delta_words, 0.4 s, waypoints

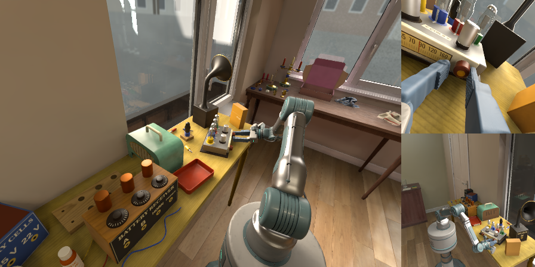R 288 654 987, -90 30 33, 26 -23 94, 36. Base. Camera 1645, 5 56 83, 100 -9 0

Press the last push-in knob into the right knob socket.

R right 5 up 2 tipaway 0 open 6 B500500500
